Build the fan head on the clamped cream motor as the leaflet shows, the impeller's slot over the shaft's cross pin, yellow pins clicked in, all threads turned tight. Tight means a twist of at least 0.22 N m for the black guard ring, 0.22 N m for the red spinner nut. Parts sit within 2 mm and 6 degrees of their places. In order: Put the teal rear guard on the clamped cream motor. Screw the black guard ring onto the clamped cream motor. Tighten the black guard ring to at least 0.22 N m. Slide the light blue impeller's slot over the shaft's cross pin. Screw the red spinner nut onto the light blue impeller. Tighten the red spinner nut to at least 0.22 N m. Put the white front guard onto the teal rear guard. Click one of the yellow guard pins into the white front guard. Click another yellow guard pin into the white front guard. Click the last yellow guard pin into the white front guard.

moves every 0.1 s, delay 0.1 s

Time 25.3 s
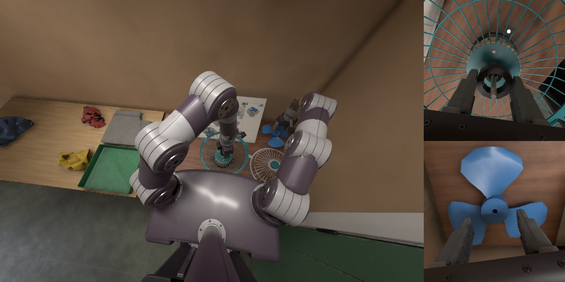C564 R611701372500600500400500496063e588596327 L520688325500600500523500403048e502564308

L499500499
hold
L499500500
R499498499 L499500500
L499500500
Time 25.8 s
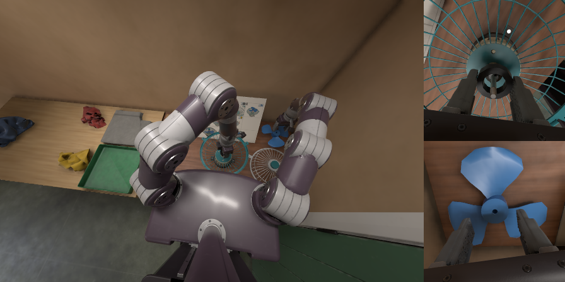C564 R611701372500600500400500496063e588596327 L520688325500600500523500403048e502565308

hold
hold
L498504499
L497508499
L498508499
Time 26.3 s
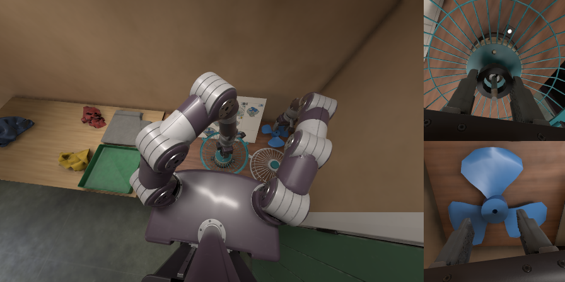C564 R611701372500600500400500496063e588596327 L519690326500600500523500403048e503566309

L499507499
L499507499
L499507499
L499507500
L499507500
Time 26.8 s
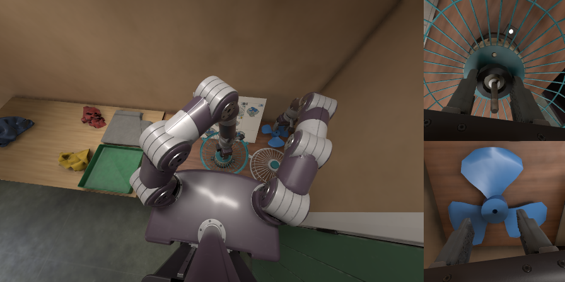C564 R611701372500600500400500496063e588596327 L519695325500600500523500403048e505570311

hold
hold
hold
L499502499500522500500
L499502499500545500500
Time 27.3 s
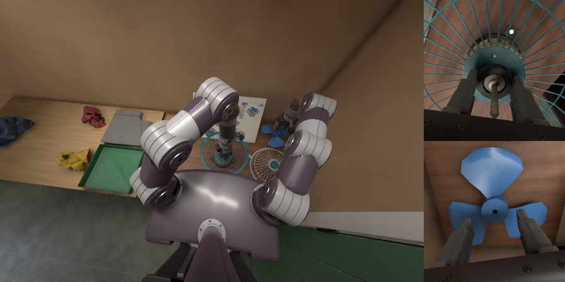C564 R611701372500600500400500496063e588596327 L519695326500600500510500400048e505571312

L499502499500552500500
L499502499500552500500
L499502499500552500500
L499502499500553500500
L499502499500553500500
